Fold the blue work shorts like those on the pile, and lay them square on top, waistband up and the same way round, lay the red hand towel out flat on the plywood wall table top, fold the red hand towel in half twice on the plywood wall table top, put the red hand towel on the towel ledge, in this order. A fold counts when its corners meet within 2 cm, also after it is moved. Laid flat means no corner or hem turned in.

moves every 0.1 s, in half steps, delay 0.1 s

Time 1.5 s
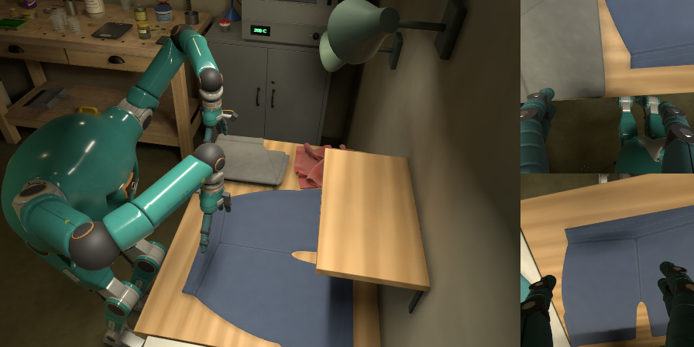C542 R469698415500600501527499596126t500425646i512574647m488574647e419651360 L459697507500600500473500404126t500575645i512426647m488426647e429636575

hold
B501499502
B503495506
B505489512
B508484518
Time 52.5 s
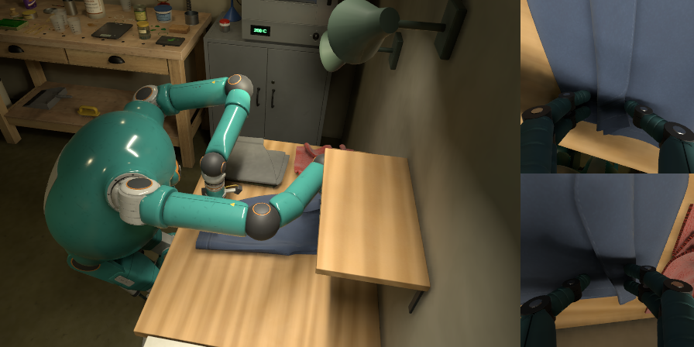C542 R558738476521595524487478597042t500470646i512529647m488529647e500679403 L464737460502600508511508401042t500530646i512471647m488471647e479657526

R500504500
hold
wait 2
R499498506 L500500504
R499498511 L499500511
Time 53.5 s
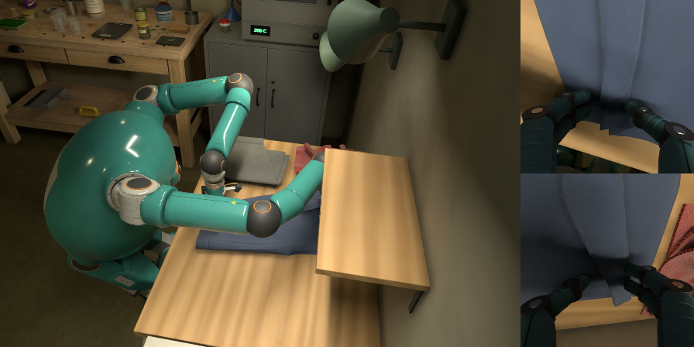C542 R558738480521595524487478597042t500470645i512529647m488529647e500680406 L464737463502600508511508401042t500530646i512471647m488471647e480656528

R500500524 L498500519
R500500524503500499500 L498500519e498490514
R500498522504500500500 L499500521t500499500
R499498521504500500500 L499500521
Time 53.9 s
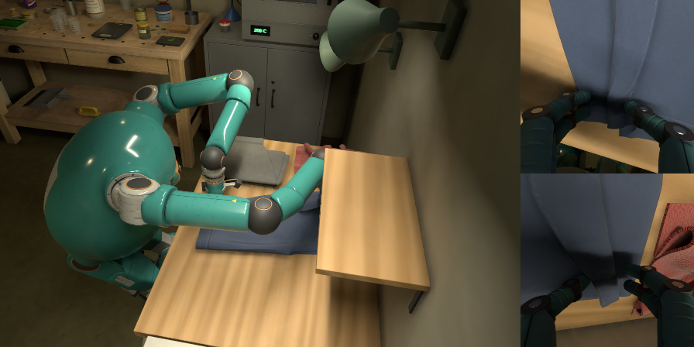C542 R558738485522594527486476596042t500470645i512529647m488529647e501680409 L463737468502600508511508401043t500531646i512471647m488471647e480655532

R500500524503500499500 L497500521
R500500522503500499500 L498500519
R500500520503500499500 L499500517
R500500513503500499500 L499502511
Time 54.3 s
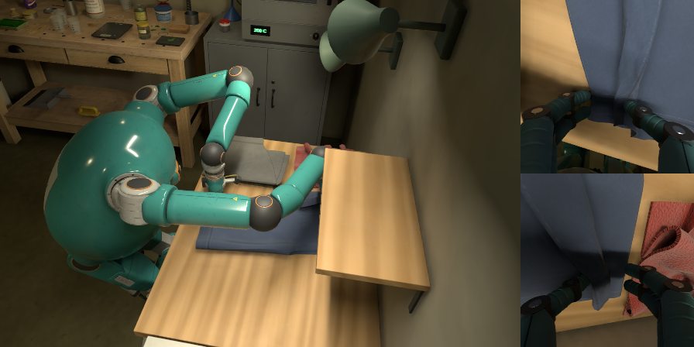C542 R558738490522593530485473595042t500470645i512529647m488529647e501681412 L463737472502600508511508401042t500530646i512471647m488471647e479654537

R501500507 L499502506
L499500502
hold
Rt500501500
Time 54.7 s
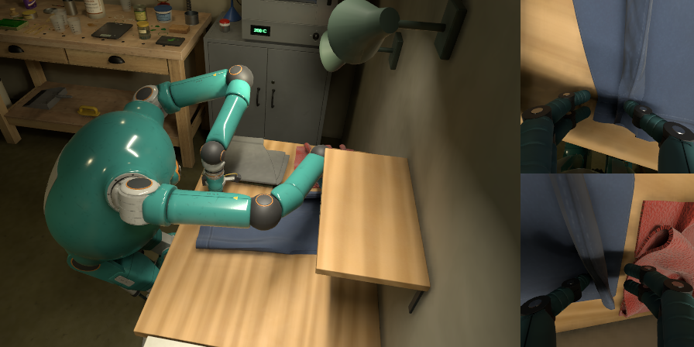C542 R558738492522593531485472595042t500469646i512529647m488529647e501682413 L463737474502600508511508401042t500530646i512471647m488471647e479654538

hold
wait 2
Lt500501500
hold
R500496500 L500500504
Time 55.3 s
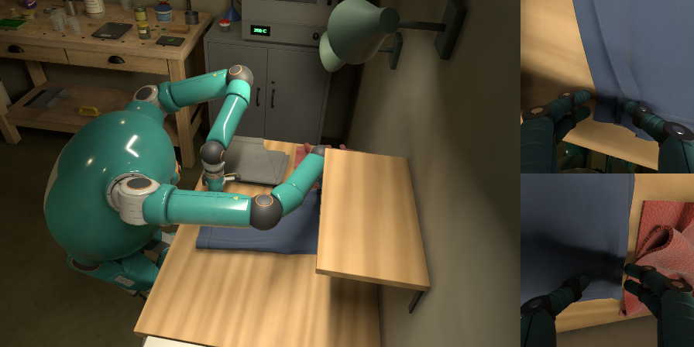C542 R558738492522592531485472595042t500470646i512529647m488529647e501682413 L463737474502600508511508401042t500530646i512471647m488471647e479654538

R500492500 L500500509
R500486500 L499502517
R500480500 L496502522
R500478500e501480503 L497500525
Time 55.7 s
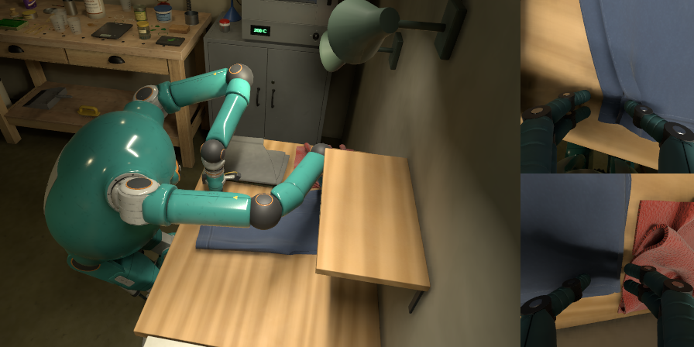C542 R558735492523592531485472595041t500470646i512529647m488529647e501680413 L462737477502600508511508401042t500530646i512471647m488471647e479654541

R500478500497498501500 L498500528
R499478497496496500500 L497500530
R496480498494494499500 L497500530
R494480495492494498500 L498498528
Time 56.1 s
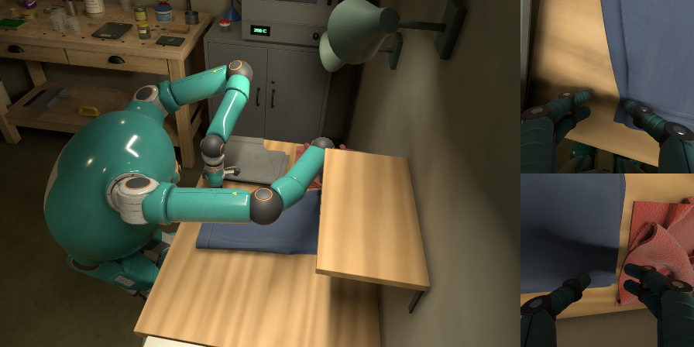C542 R557730492522593529483475595041t500470646i512529647m488529647e501676414 L462737483502600508511508401043t500531646i512471647m488471647e478654548

R493480492491494500500 L500498524499498502500
R490480489493494501500 L500494522497496501500
R488484488494494499500 L503490521496494500500
R486484487492494498500 L504484520496494500500
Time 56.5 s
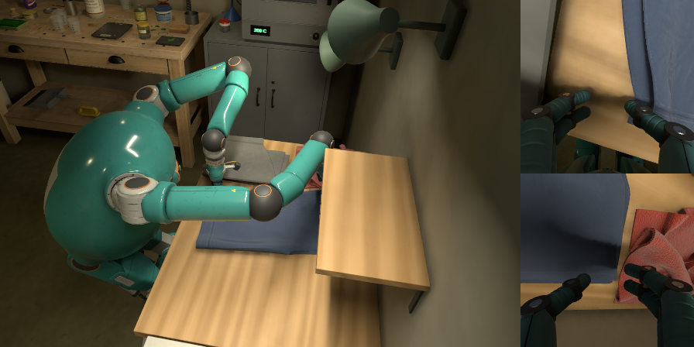C542 R556726490521595525479480596041t500470646i512529647m488529647e501674414 L462736488501600507513506401043t500531646i512471647m488471647e477654553

R484484486491494500500 L505478518495492502500
R484484483493494501500 L506474516495492502500e482480533
R484486482494496499500 L505470513496494500500e483482532
R485490484494496499500 L505472509496494500500e485488526
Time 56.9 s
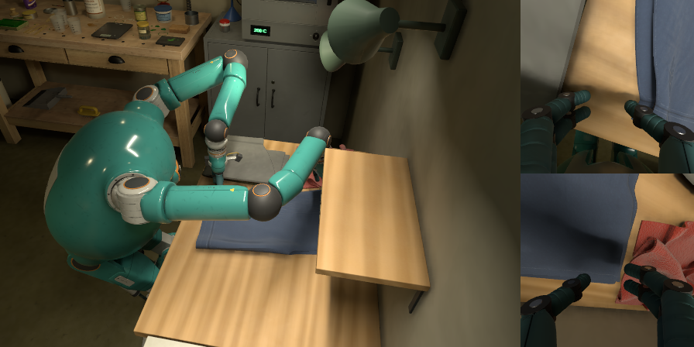C542 R552723486521596520474485596041t500470646i512529647m488529647e500671412 L463731492500600503519502402043t500531646i512471647m488471647e474651561

R488492488496496500500 L504478506496496500500
R493494492497498501500 L504486502497498501500
hold
L500500500
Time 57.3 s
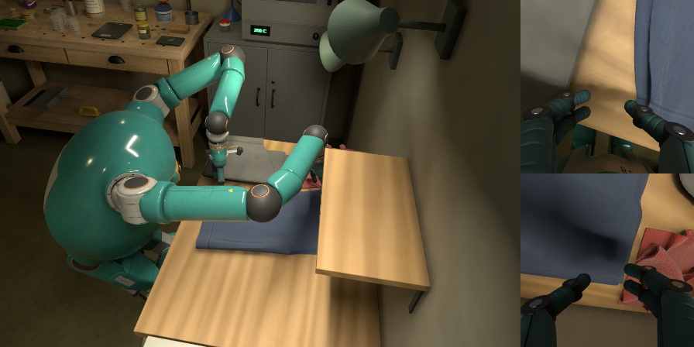C542 R550721484520596518472488595041t500470646i512529647m488529647e500669409 L463727493500600500521500402043t500531646i512471647m488471647e471649565

hold
Rt500499500 Li500499500m500499500
R496500498498496499500t500491500i500509500m500509500 L505498503t500509500i500491500m500491500
R492500494497492501500t500485500i500515500m500515500 L511494505t500514500i500485500m500485500
R485498489496490505500 L518490509t500513500
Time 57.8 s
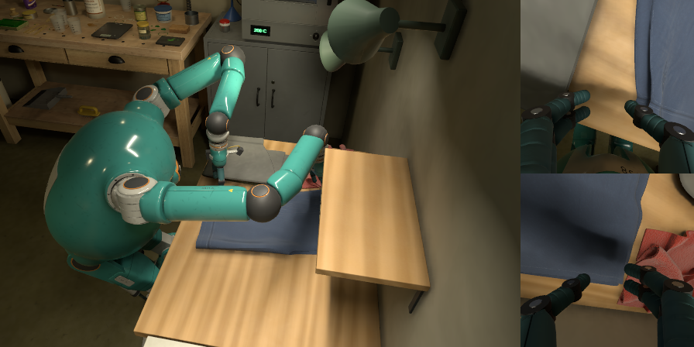C542 R550721483520596517471489595045t500468646i512530647m488530647e500669409 L464727493500600500521500402046t500532646i512469647m488469647e471649566

R478498485493486506500 L523488511
R474498481491482505500 L529486514
R469498476490478506500 L534484516501500498500
R468498474489476508500 L539482516
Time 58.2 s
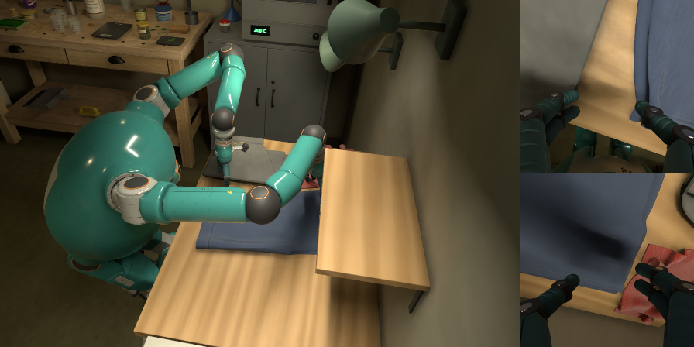C542 R545721480516598515461492592070t500456646i512543647m488543647e499669407 L469724495499600500521500402071t500545646i512457647m488457647e470649569

R469500472489476508500 L541482517
R470500470489476508500 L542482518
R470498470489476508500 L541484515e492496512
R473498467489476508500 L541486515e492492507
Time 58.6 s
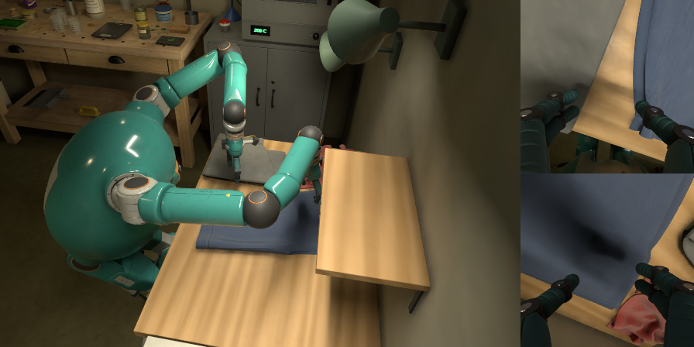C542 R538721474508599509445497584071t500456646i512544647m488543647e499668403 L477720499500600500521500402072t500545646i512456647m488456647e468650573

R476500467489474508500e495490487 L541486515e495498506
R476502467489474508500 L542486513
R479500466491474505500 L542488513
R478502463496474503500 L542490513
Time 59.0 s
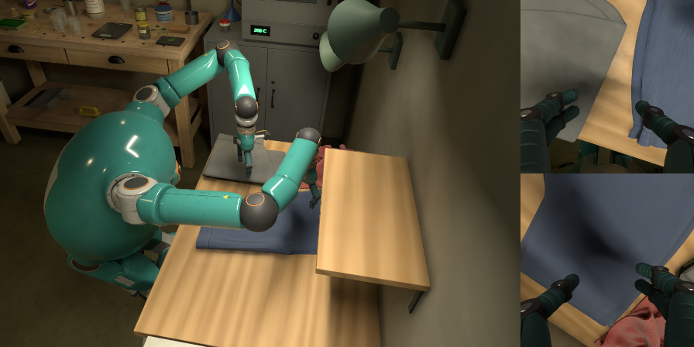C542 R532721465501600501428500570071t500456646i512544647m488543647e497666397 L488717502500600500521500402072t500545646i512456647m488456647e467650574

R479504461499474502500 L543492512
R479506459499472502500 L544492510501498498500
R481506460500472500500 L544492510
R482508458500472500500 L544494510
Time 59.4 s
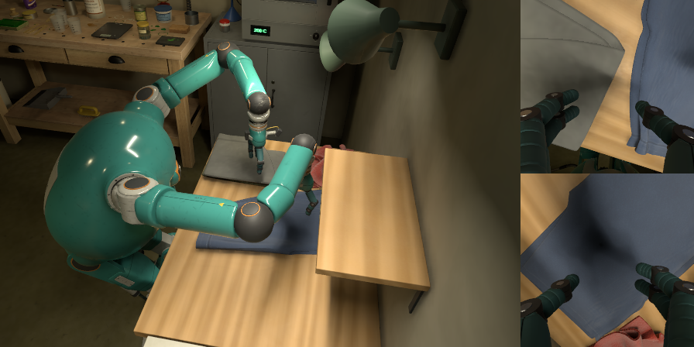C542 R527722457500600500415500553071t500455646i512544647m488543647e494667388 L497715505500600500522500402072t500545646i512456647m488456647e468651574

R482510458500472500500 L544494510500498500500
R481512456499472502500 L546494511
R481512456499472502500 L547494509501498498500e506498487
R484512455500472500500 L545494508501498498500
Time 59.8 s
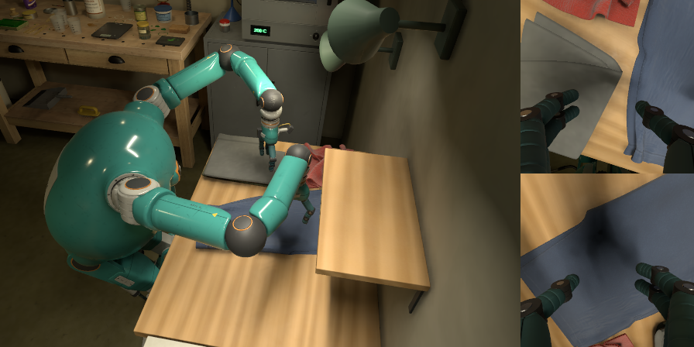C542 R523724447500600500406500534071t500455646i512544647m488543647e489668379 L507713507500600500523500403072t500545646i512456647m488456647e469652572

R486514456500474500500e475496464 L545494508
R488514459500476500500 L543498507
R491512463500478500500 L538500505500498500500
R493510468499482502500 L529500505
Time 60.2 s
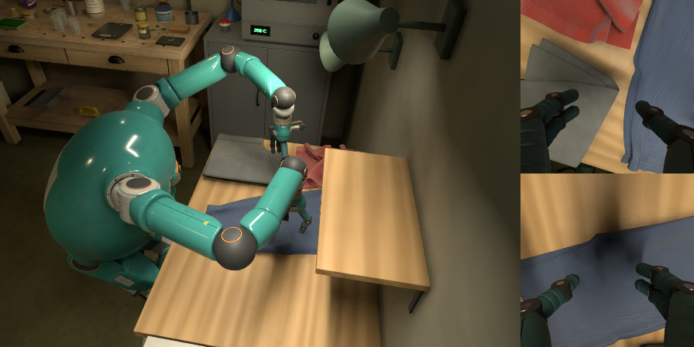C542 R520727438500600500401500515071t500455646i512544647m488543647e483668371 L517712508500600500524500403072t500545646i512456647m488456647e471653568

R493508477500488500500 L521498503
R495506487500492500500 L513500502
L506500501
R501498498
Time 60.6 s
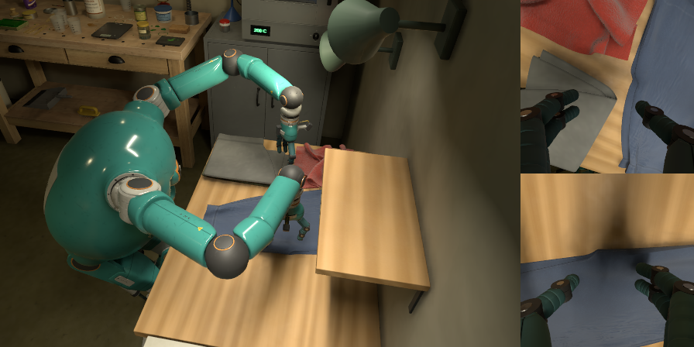C542 R519728433500600500400500506071t500455646i512544647m488543647e481668368 L521712509500600500525500403072t500545646i512456647m488456647e472653567

hold
hold
L500500500501496498500
L499502497500492500500
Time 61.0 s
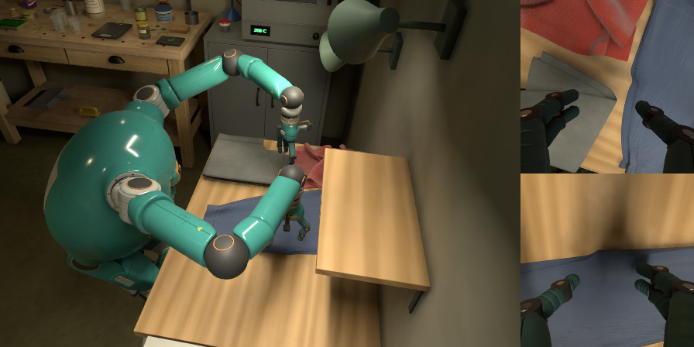C542 R519728433500600500400500506071t500455646i512544647m488543647e481668368 L521712509500600500525500403072t500545646i512456647m488456647e472653567

L501502494500490500500
L502504492500486500500
L502504490500482500500
L501506489500480500500
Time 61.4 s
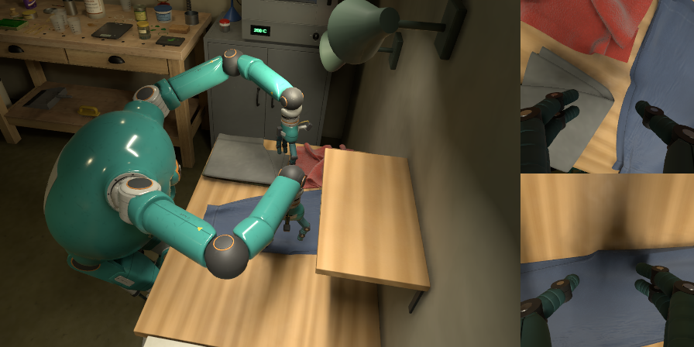C542 R519728433500600500400500506071t500455646i512544647m488543647e481668368 L521713508500600500534500406072t500545646i512456647m488456647e473653565

L502506487500476500500
L502508486500474500500
L502508486500476500500
L501510485500476500500
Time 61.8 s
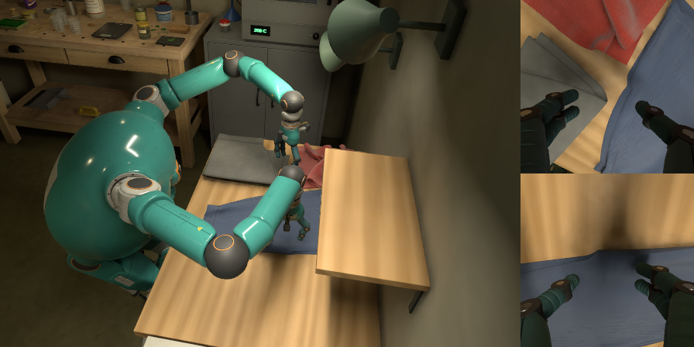C542 R519728433500600500400500506071t500455646i512544647m488543647e481668368 L522714505500600500551500414072t500545646i512456647m488456647e474654563

L501510485499474502500
L501510485499474502500
L501510485500476500500
L501510485500476500500
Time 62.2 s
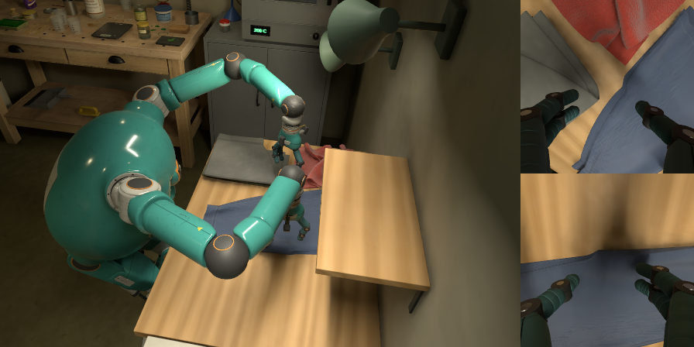C542 R519728433500600500400500506071t500455646i512544647m488543647e481668368 L522716501500600500566500425072t500545646i512456647m488456647e475654560

L501510485500474500500
L501510485500474500500
L499512484500476500500e502496487
L499512484500476500500e502496486
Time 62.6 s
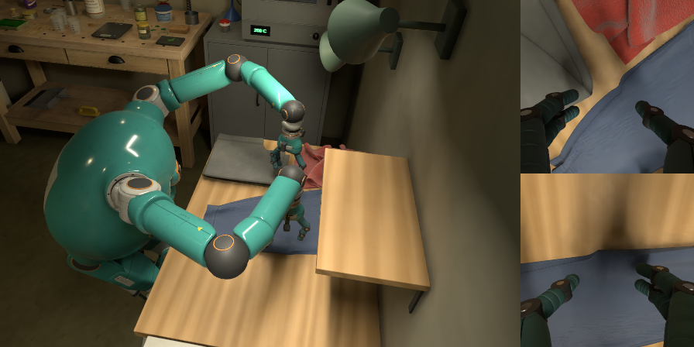C542 R519728433500600500400500506071t500455646i512544647m488543647e481668368 L522718498500600500578500437072t500545646i512456647m488456647e476655558

R500500500 L500512482500474500500e505502485
L500514482500474500500e505502485
L500516482500476500500
L500514482500476500500
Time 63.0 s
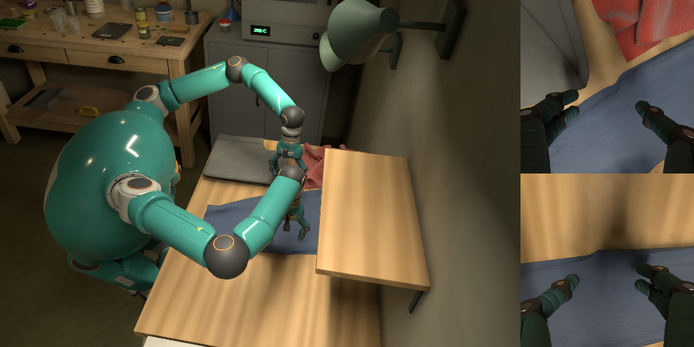C542 R519728433500600500400500506071t500455646i512544647m488543647e481668368 L522721495500600500589500454072t500545646i512456647m488456647e477654555

L500516482500474500500
L500516482500474500500
L498516481499476502500
L498516481497478501500
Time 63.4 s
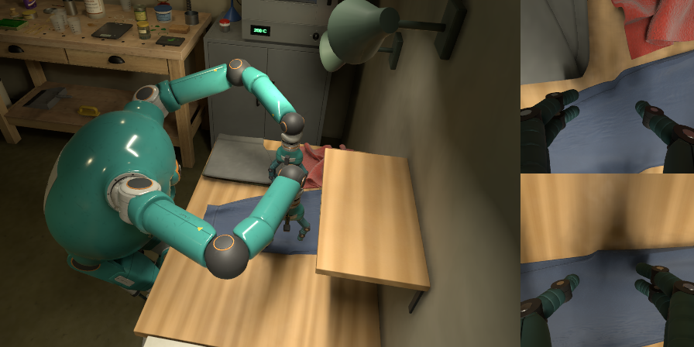C542 R519728433500600500400500506071t500455646i512544647m488543647e481668368 L522725490500600501597500474072t500545646i512456647m488456647e478656550

L499516484500480500500
L498514486500482500500
L500510487500484500500
L500508491500488500500
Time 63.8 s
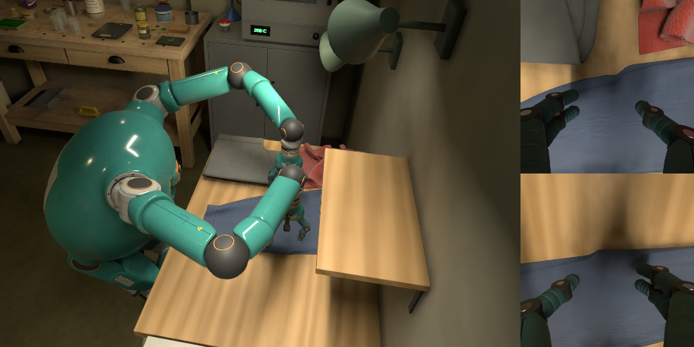C542 R519728433500600500400500506071t500455646i512544647m488543647e481668368 L521728487500600500599500488072t500545646i512456647m488456647e479657548

L500506496500492500500
hold
L500500500
hold
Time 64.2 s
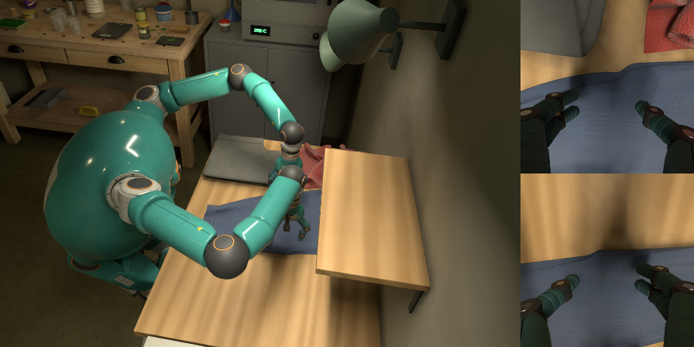C542 R519728433500600500400500506071t500455646i512544647m488543647e481668368 L521729486500600500600500494072t500545646i512456647m488456647e479657547

hold
R500506500 L501504498
R501514503 L499510497
R502520505 L500514496
R502524505499500502500 L502516496
R501524507 L502518496499500502500
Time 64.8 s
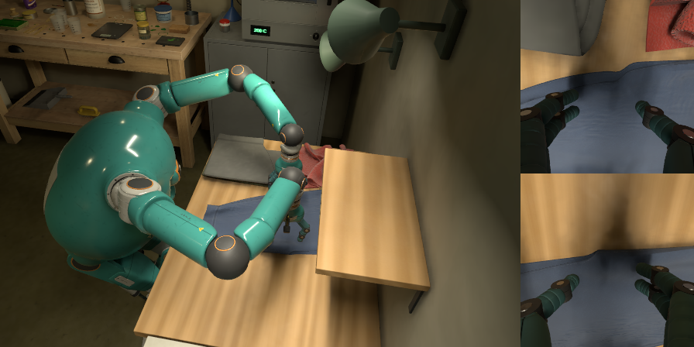C542 R519731434500600500400500506071t500455646i512544647m488543647e482670369 L521732485500600500600500494072t500545646i512456647m488456647e480659546

R501524507 L500520496
R502524505 L500518496
R500522504502500501500 L502514496502500501500
R500514504 L502510496
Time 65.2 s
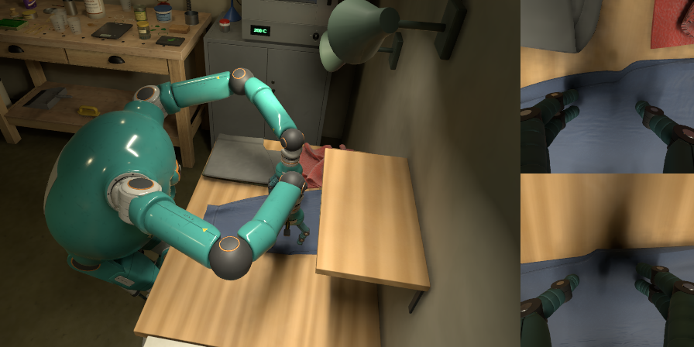C542 R519736435499600500400499506071t500455646i512544647m488543647e484672370 L521735484499600500600501494072t500545646i512456647m488456647e481661545

hold
hold
R500500500
R500504500 L500504500
R500508500 L500508500
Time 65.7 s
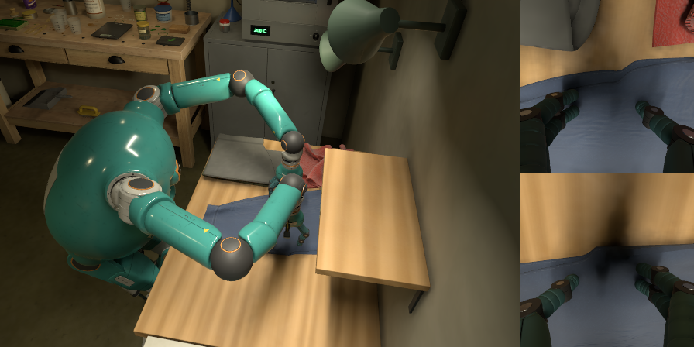C542 R520738436499600501400499506071t500455646i512544647m488543647e484673370 L522737484498600501600502494072t500545646i512456647m488456647e481662544

R500510500 L500510500
R500508500 L500508500
R500506500
hold
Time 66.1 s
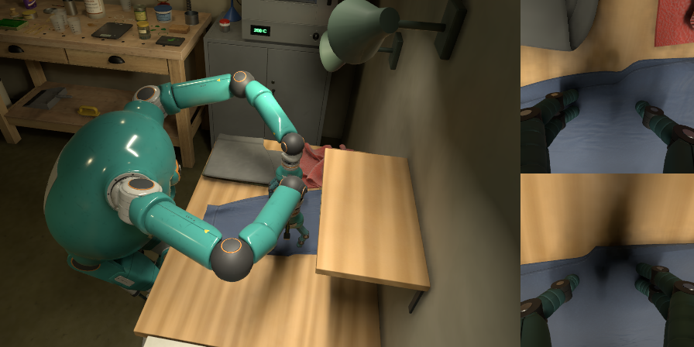C542 R519740436499600501400499506071t500456646i512544647m488543647e484674370 L522738484498600501600502494072t500545646i512456647m488456647e481663544

hold
hold
R500502500t500499500 L498502499
R500504500 L500506500
hold
